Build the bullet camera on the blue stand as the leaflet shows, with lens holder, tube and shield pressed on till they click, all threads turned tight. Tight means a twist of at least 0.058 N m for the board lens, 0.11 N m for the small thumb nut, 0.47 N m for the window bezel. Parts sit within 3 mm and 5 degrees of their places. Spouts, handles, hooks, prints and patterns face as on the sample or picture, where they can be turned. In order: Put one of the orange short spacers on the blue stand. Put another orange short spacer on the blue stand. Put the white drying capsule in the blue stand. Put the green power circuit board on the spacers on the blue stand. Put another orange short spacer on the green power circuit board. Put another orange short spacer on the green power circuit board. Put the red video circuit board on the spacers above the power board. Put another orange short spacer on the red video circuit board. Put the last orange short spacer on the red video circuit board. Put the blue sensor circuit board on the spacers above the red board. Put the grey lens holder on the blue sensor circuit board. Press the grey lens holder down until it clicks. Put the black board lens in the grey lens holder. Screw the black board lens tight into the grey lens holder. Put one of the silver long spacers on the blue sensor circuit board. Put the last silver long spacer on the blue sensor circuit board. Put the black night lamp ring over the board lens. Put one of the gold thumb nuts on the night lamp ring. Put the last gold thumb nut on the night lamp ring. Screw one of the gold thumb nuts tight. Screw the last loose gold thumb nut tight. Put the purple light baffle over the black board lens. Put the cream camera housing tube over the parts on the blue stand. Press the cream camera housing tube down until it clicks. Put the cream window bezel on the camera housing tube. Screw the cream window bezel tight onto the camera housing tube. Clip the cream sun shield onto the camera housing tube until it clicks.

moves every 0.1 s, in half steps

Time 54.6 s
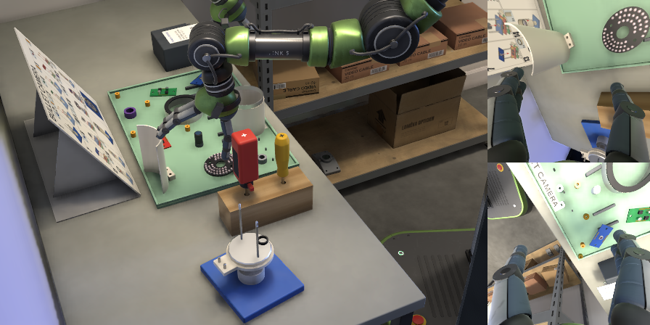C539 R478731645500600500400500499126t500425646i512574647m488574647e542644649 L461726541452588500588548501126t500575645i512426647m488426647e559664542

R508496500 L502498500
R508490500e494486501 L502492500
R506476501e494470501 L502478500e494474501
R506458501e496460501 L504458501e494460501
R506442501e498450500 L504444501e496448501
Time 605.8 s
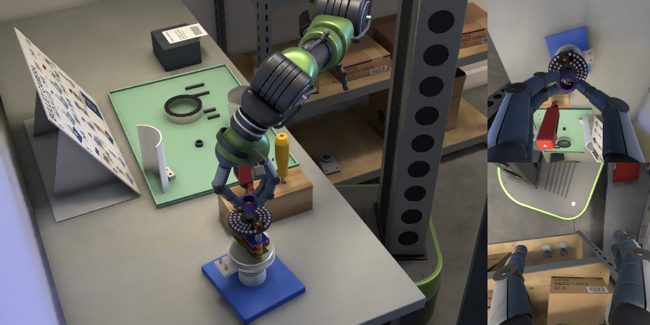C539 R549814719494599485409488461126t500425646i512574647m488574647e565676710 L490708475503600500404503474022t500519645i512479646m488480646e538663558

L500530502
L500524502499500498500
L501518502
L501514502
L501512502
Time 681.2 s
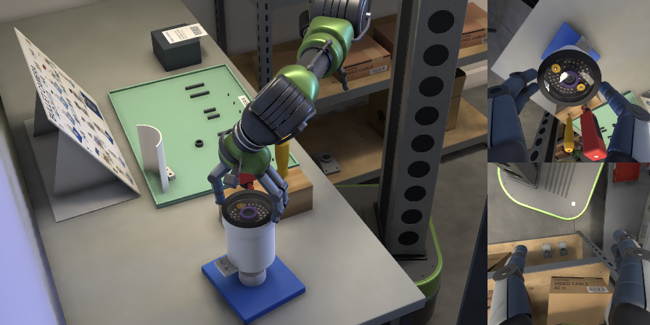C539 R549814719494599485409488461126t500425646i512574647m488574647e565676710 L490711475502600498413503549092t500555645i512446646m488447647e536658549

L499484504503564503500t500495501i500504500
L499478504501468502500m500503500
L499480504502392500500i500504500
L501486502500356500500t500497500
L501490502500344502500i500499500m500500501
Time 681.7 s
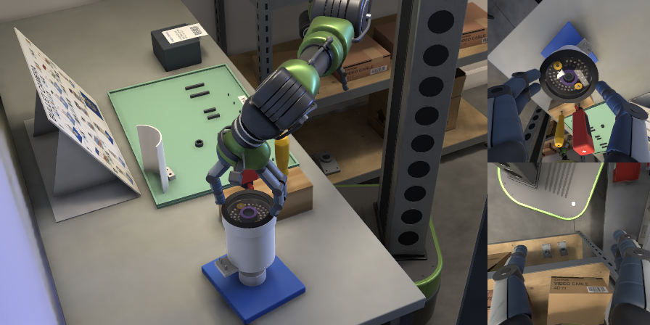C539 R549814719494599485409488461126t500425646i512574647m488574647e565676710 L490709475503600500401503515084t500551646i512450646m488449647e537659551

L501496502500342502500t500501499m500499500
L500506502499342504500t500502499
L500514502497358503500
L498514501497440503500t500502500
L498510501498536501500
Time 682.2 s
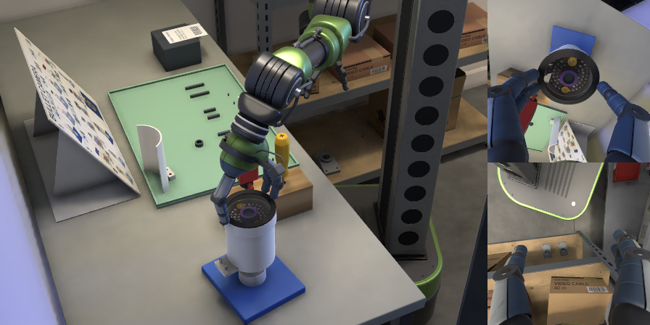C539 R549814719494599485409488461126t500425646i512574647m488574647e565676710 L490710475501600501423501436088t500553645i512448646m488448646e538666563

L501506502500610500500
L503504503500646500500
L501500502500658502500
L501498502501660504500t500497501i500502501
L500496502501662504500m500502501
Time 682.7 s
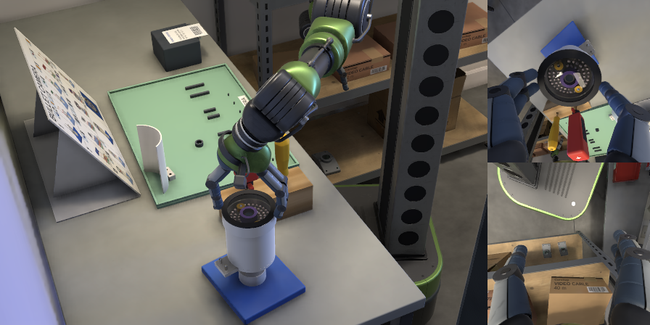C539 R549814719494599485409488461126t500425646i512574647m488574647e565676710 L490711475503600499404503528092t500556645i512446646m488447646e537660553

L500492502503646505500t500496501i500503501
L499484504503564503500t500495500
L501478504503466503500i500503500
L501478504502390500500t500495500i500504500m500504500
L503484505500356500500i500502500
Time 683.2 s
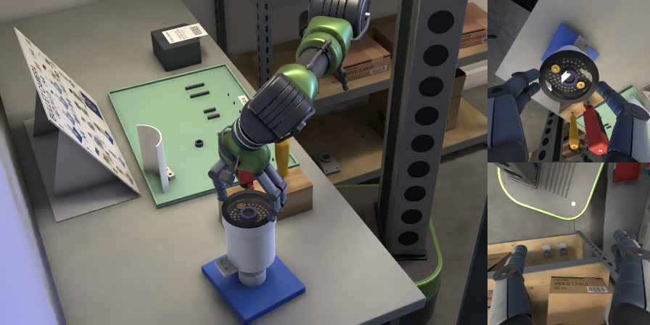C539 R549814719494599485409489461126t500425646i512574647m488574647e565676710 L490709475502600500407502536085t500551646i512449647m488449647e536656548

L501490504500344502500t500501500i500499500m500500499
L500496502500342502500
L500500502499342504500
L500502502497350503500t500502500m500499500
L500502502495390503500t500501500
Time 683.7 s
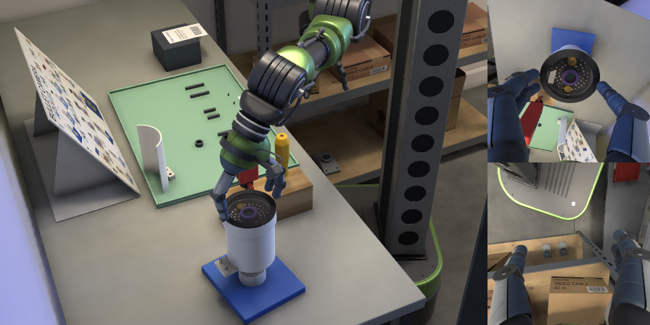C539 R549814719494599485409488461126t500425646i512574647m488574647e565676710 L490709475502600502424502435087t500553646i512448647m488448646e538666562

hold
L501498502498476501500
hold
L501498502500498500500
hold
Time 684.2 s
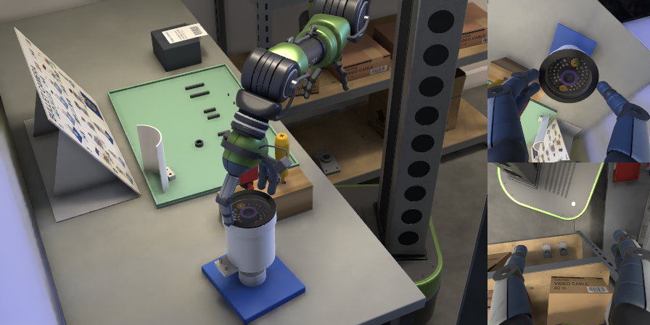C539 R549814719494599485409488461126t500425646i512574647m488574647e565676710 L490709475501600501437501423088t500553646i512448647m488448646e538667565

hold
hold
L501504502
L501510502500508500500
L501512502500550500500
L501508502500596500500
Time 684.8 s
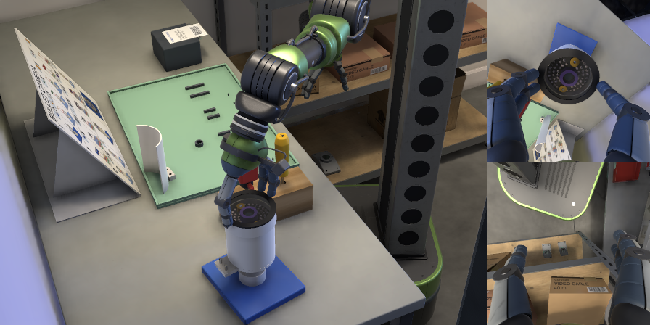C539 R549814719494599485409488461126t500425646i512574647m488574647e565676710 L490710475501600501432501427089t500553645i512447647m488448646e538667564

L501506502500634500500
L501504502500652500500
L500502502501660502500i500502500
L500500502501662502500t500496500
L500494502501664504500
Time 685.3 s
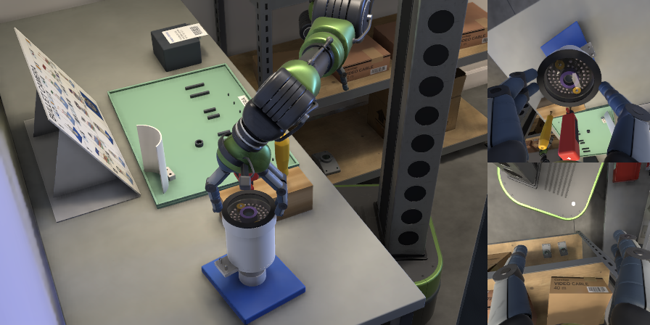C539 R549814719494599485409488461126t500425646i512574647m488574647e565676710 L490712475503600499402503517092t500555645i512446646m488446646e537660553

L500490502501646504500i500504500m500503500
L499482504503564503500t500496501m500503501
L499476504501468502500i500505500m500504501
L501480504502392500500t500496501
L503488503500356500500i500501500m500502500
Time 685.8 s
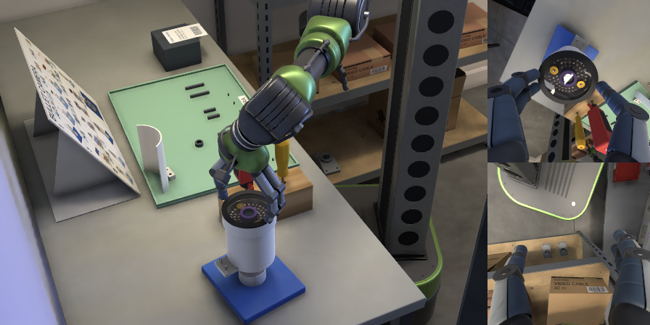C539 R549814719494599485409489461126t500425646i512574647m488574647e565676710 L490709475502600499411502546085t500551646i512450646m488449647e536657548

L501492502500344502500t500501500i500499501m500499500
L500496502499342504500i500498500
L500500502499340504500
L500502502497348503500t500501500
L500500502497390503500
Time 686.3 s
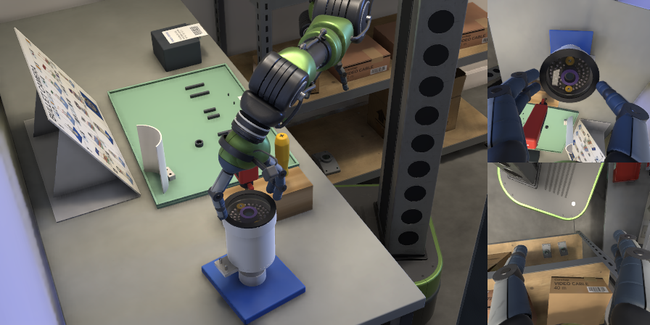C539 R549814719494599485409488461126t500425646i512574647m488574647e565676710 L490709475502600502419503442087t500552646i512448646m488448647e538666562

L500498502
L501498502498476501500
hold
hold
hold
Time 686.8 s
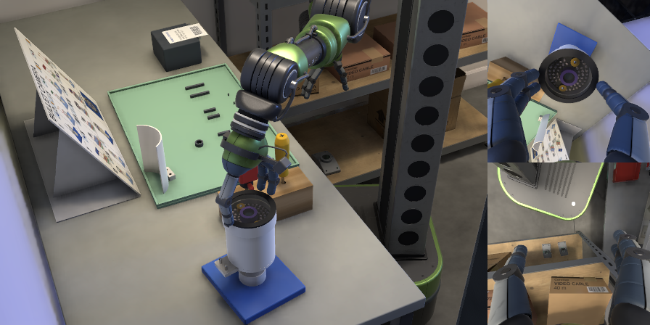C539 R549814719494599485409488461126t500425646i512574647m488574647e565676710 L490709475501600501437501422087t500552646i512448646m488448647e538667565

hold
L501504502
L501510502500508500500
L501512502500550500500
L501508502500598500500
L501506502500636500500
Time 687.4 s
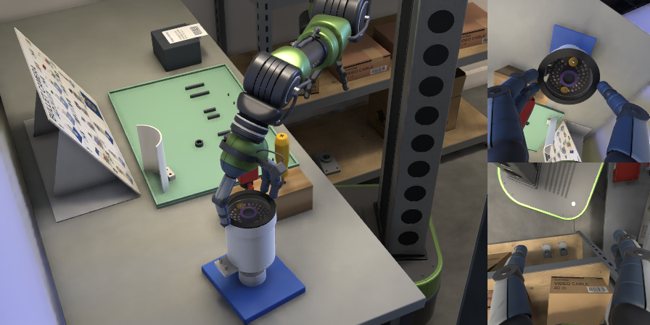C539 R549814719494599485409488461126t500425646i512574647m488574647e565676710 L490711475502600501422502437090t500554646i512447646m488447647e538666563

L502504500500654500500t500499500
L502502500501660502500
L501500502501662502500i500502501m500502500
L501498502501662504500t500497500
L501492504503644505500t500496500i500503501m500503499
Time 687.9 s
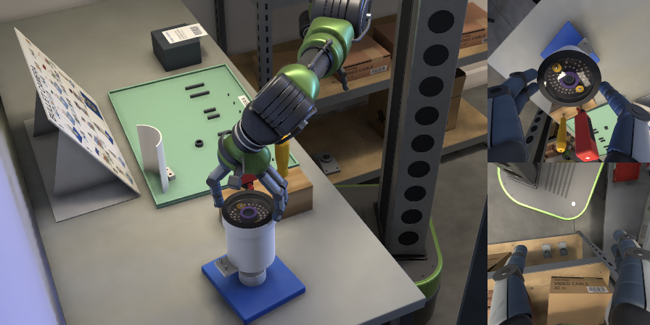C539 R549814719494599485409488461126t500425646i512574647m488574647e565676710 L490712475503600499408503540092t500556645i512446646m488446647e536658549

L501484504503562503500
L499476504501466502500t500495500i500504501
L501480502500390500500m500503500
L501486502500356500500t500498500i500502500
L501492502500344502500t500501500i500499499m500500501
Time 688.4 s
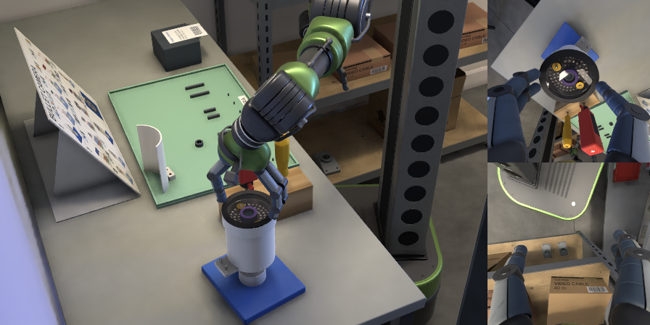C539 R549814719494599485409488461126t500425646i512574647m488574647e565676710 L490709475503600500404503526085t500551645i512450647m488449646e537659551

L500496502499342504500t500502500
L500500502497340503500m500499500
L500502502497348503500m500499500
L500500502497390503500
hold
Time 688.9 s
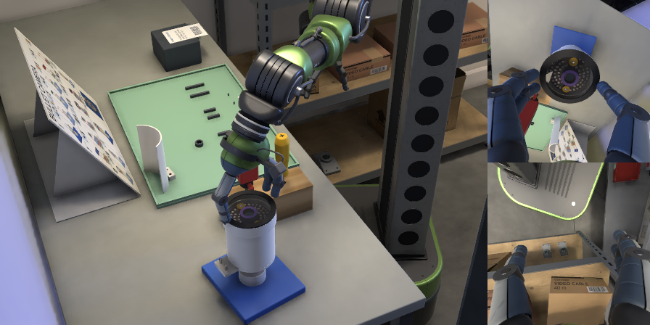C539 R549814719494599485409488461126t500425646i512574647m488574647e565676710 L490709475501600502429502430087t500553645i512448646m488448646e538666564

L501498502498476501500
hold
L501498502
hold
hold
L501504502
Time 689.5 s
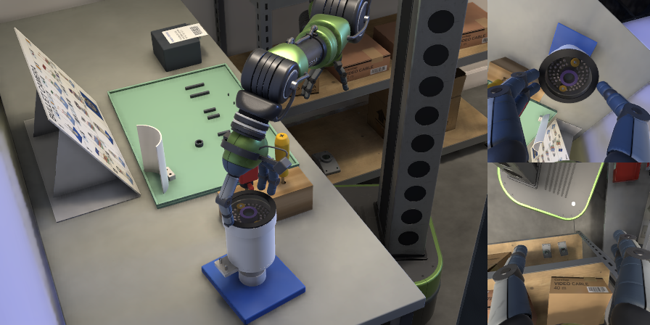C539 R549814719494599485409488461126t500425646i512574647m488574647e565676710 L490709475500600501437501423088t500553645i512448646m488448646e538667565

L500510502500508500500
L500512502500550498500
L501508502500598498500
L501506502500634500500
L502502500500652502500m500501500
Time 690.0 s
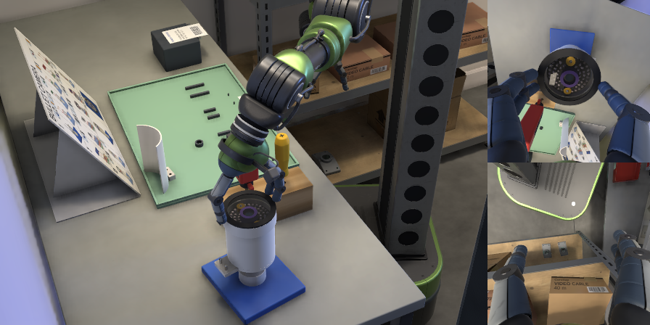C539 R549814719494599485409488461126t500425646i512574647m488574647e565676710 L490711475503600501411503454091t500555645i512446646m488447646e538665561

L502500500501658504500
L502498500501662504500t500497501i500503501
L501496502501662502500t500496501m500503501
L500490502501646502500t500496501i500504501
L501482504501562502500t500495501
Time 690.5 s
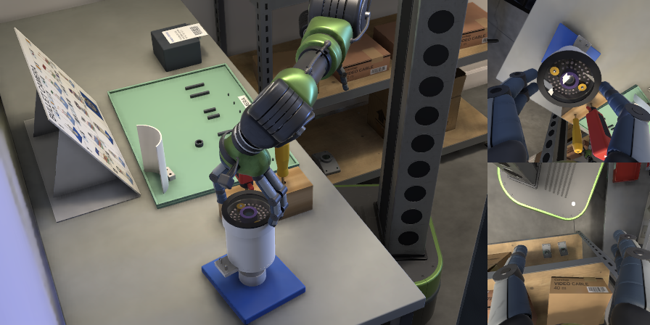C539 R549814719494599485409488461126t500425646i512574647m488574647e565676710 L490712475502600498418502558092t500555645i512446647m488446647e535655546

L499476504501466502500i500504500m500504500
L501480504501390502500t500495500
L503486503500356500500t500496500i500502500
L501492502500344502500t500501500i500499500m500499500
L500496502500342502500
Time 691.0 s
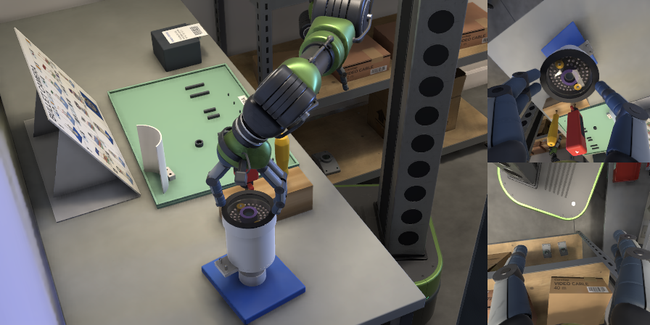C539 R549814719494599485409488461126t500425646i512574647m488574647e565676710 L490709475503600500400503505084t500550646i512450647m488450647e538661554

L500500502499340504500
L500502502497348503500i500499500
L500500502497390503500
hold
L501498502498476501500
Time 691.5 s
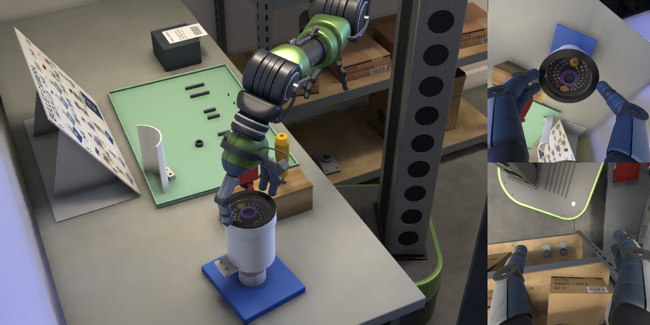C539 R549814719494599485409489461126t500425646i512574647m488574647e565676710 L490709475501600501434501425087t500552646i512449647m488449647e538667564

L501498502
hold
hold
hold
L501498502500504500500
L503498503500508500500t500505500i500495500m500495500
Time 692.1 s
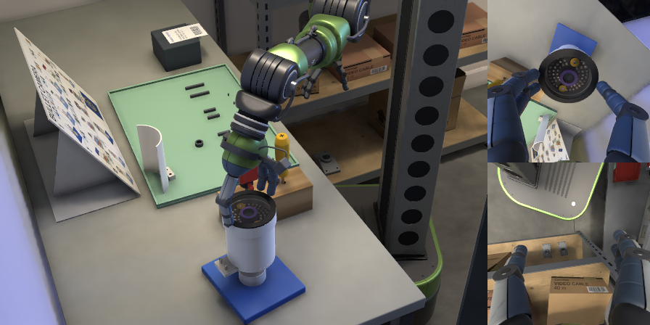C539 R549814719494599485409488461126t500425646i512574647m488574647e565676710 L490709475501600501436501423087t500552646i512449647m488449647e538667565

L503498503500508500500t500508500i500493500m500493500
hold
hold
L501496502
hold
hold
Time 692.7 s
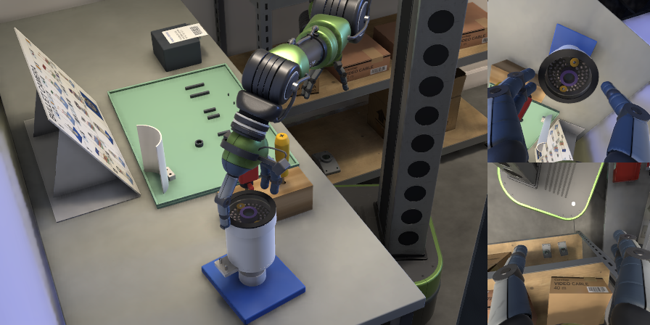C539 R549814719494599485409488461126t500425646i512574647m488574647e565676710 L490709475501600501434501425101t500560646i512442647m488442647e538667564

L501508502
L501518502
L503526503
L503526503
L503520503
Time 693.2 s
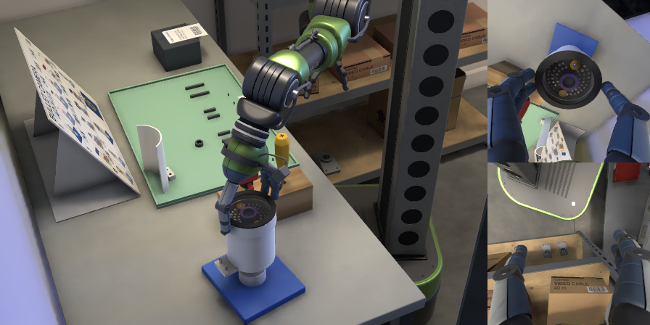C539 R549814719494599485409488461126t500425646i512574647m488574647e565676710 L490713475501600501434501425101t500560646i512442647m488442647e538667565

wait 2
Lt500498500i500503500m500504500
Lt500497500i500504500
Li500504500m500504500
Lt500497500i500504500m500505500
Lt500497500i500504500
Lt500497500i500505500m500499500
Lt500495500m500505500
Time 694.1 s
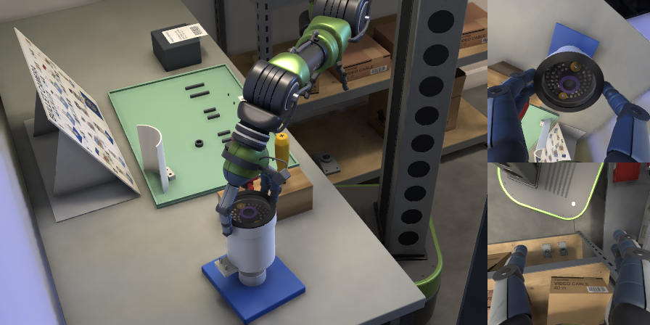C539 R549814719494599485409488461126t500425646i512574647m488574647e565676710 L490715475501600501434501425091t500555646i512447647m488447646e539667565

Lt500481500i500515500m500516500
Lt500468498i500525499m500526499
L501496502t500465497i500527499m500528499
Lt500464495i500530497m500531497
Lt500464495
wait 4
L501502502
L501506502
hold
L501506502
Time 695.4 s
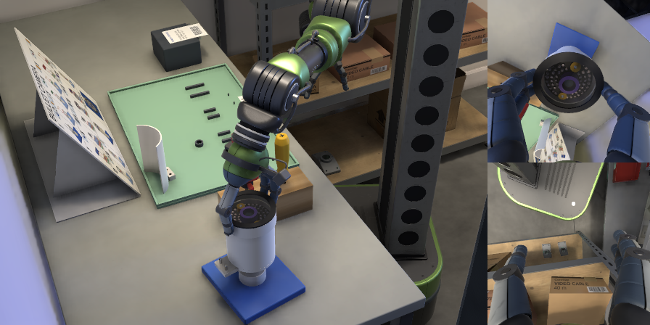C539 R549814719494599485409488461126t500425646i512574647m488574647e565676710 L490715475501600501434501425088t500554645i512448646m488448646e539667565

hold
hold
L501506502500518500500
L501506504500532500500
L501506502500530500500
L501506502500520502500
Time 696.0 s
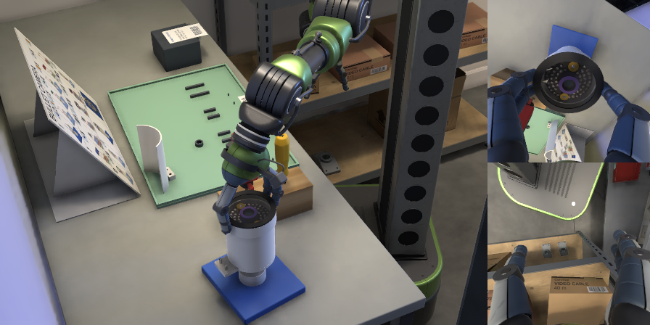C539 R549814719494599485409488461126t500425646i512574647m488574647e565676710 L490715474501600501425501434088t500553645i512448646m488448646e539667564

hold
hold
hold
hold
L501506504500516500500
L501506504500532500500
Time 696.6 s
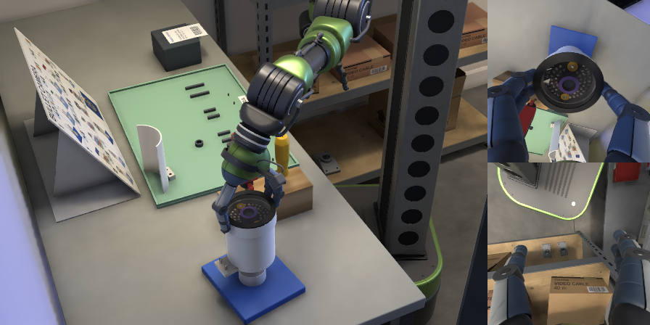C539 R549814719494599485409488461126t500425646i512574647m488574647e565676710 L490715474501600501422501437088t500553645i512448646m488448646e539666563

L501506502500544500500
L501506502500546502500
L501506502500534502500
hold
hold
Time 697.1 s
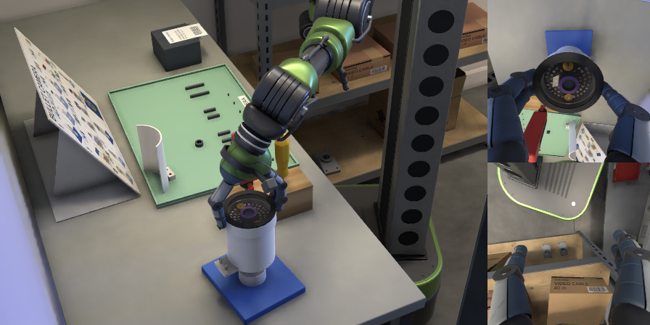C539 R549814719494599485409488461126t500425646i512574647m488574647e565676710 L490715474501600501411501455088t500553645i512448646m488448646e539665561

hold
hold
L501506504498512500500
L501506504498518500500
L501506502500518502500
hold
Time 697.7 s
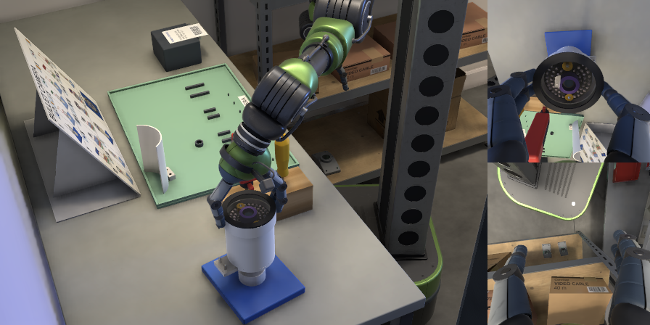C539 R549814719494599485409488461126t500425646i512574647m488574647e565676710 L490715475501600500408501460088t500553645i512448646m488448646e539665561

hold
hold
hold
L503506503500512500500
L503506503500516500500
L503506503500516502500
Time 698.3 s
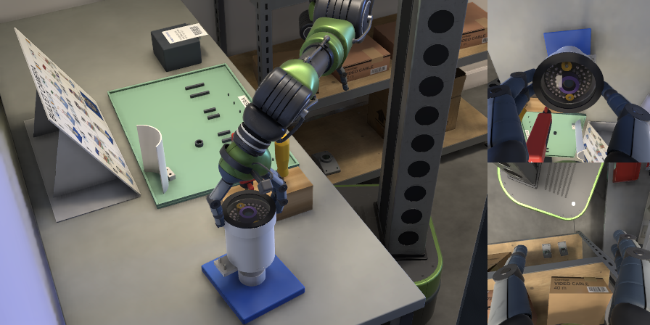C539 R549814719494599485409488461126t500425646i512574647m488574647e565676710 L490715475501600501407502464088t500553645i512448646m488448646e539665560

L503506503500512502500
hold
hold
hold
L503506503500512500500
L503506503500518502500
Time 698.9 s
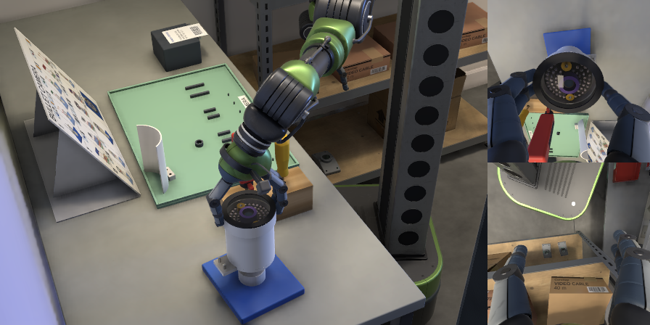C539 R549814719494599485409488461126t500425646i512574647m488574647e565676710 L490715475501600501405501468088t500553645i512448646m488448646e539664559

hold
L503506503500512502500
hold
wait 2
L501510502
L501512502
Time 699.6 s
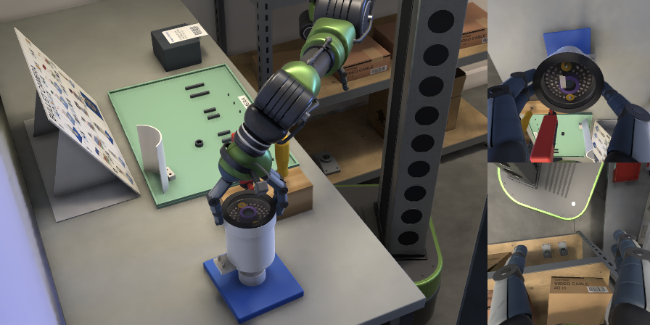C539 R549814719494599485409488461126t500425646i512574647m488574647e565676710 L490715475501600501404501473088t500553645i512448646m488448646e539664559

hold
L501514502
hold
hold
L503512503500510500500
L501512502500516500500
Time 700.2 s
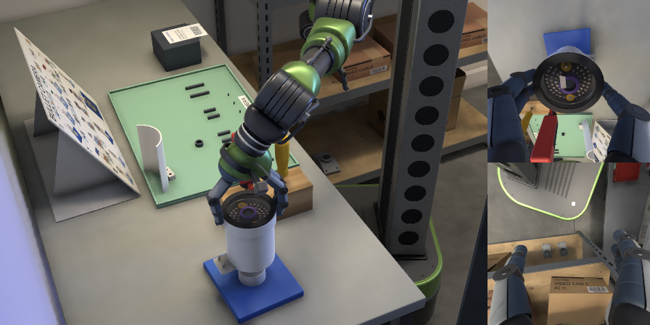C539 R549814719494599485409488461126t500425646i512574647m488574647e565676710 L490715475501600500403501474088t500553645i512448646m488448646e539664559

L501512502500516502500
hold
L503512503
hold
hold
L503512503500512500500
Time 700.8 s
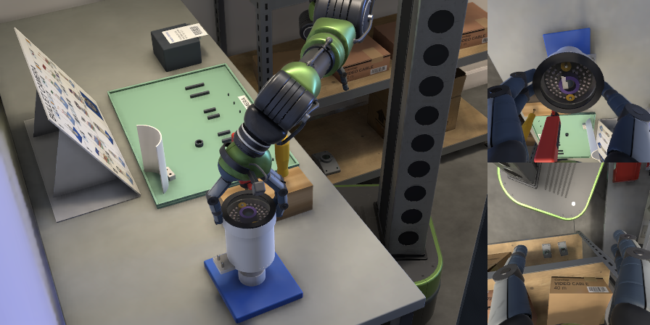C539 R549814719494599485409488461126t500425646i512574647m488574647e565676710 L490715475501600500402501478088t500553645i512448646m488448646e539664558

L503512503500518502500
L503512503500518502500
hold
hold
hold
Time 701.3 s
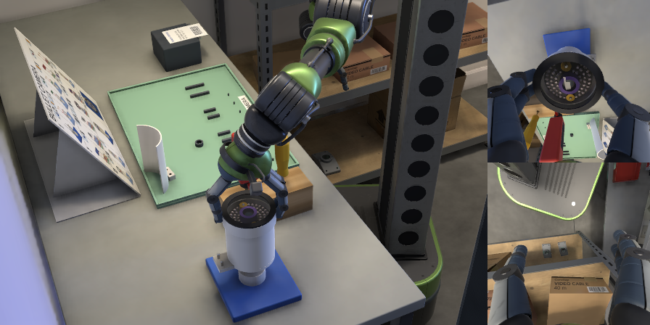C539 R549814719494599485409488461126t500425646i512574647m488574647e565676710 L490715475502600500401501485088t500554645i512448646m488448646e538663557

hold
L501508502
L501504502501502502500
L501500502
L501498502t500473498i500522499m500523499
L501496502500502502500t500491500i500507500m500508500
Lt500501500i500499500m500499500
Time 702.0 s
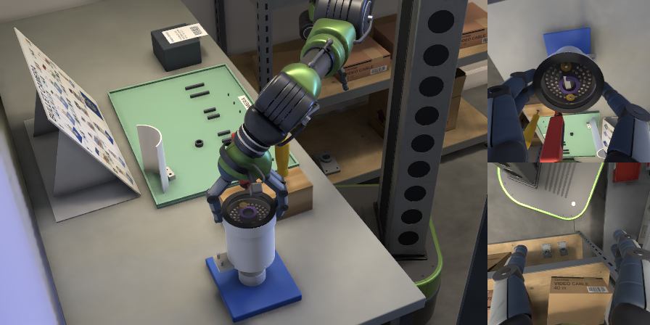C539 R549814719494599485409488461126t500425646i512574647m488574647e565676710 L490715475502600500401502484089t500554645i512448646m488447646e539663557

Lt500502500i500498500m500498500
Lt500503500i500497500m500497500
Lt500504500i500497500m500497500
Lt500505500i500495500m500495500
Lt500503501i500496501m500497501
